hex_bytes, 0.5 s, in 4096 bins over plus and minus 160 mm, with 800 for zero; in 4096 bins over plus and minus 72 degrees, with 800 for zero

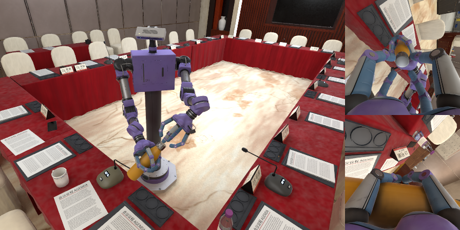R -79 808 781, 46 43 -78, 23 -90 -36, 8, tips 0 -16 171, 13 -1 170, -2 12 169, -14 -1 170. L -9 671 869, -66 71 -25, -27 -53 -80, 62, tips 0 42 177, 39 0 176, 0 -39 176, -39 0 176. Camera 1044, 2 51 86, 100 -3 0

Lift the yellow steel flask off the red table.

800800800800800800FFF8007F47FF80F80180C7F28058088008008007F48049858048057F8C7280077081678480082880087C82887C800828
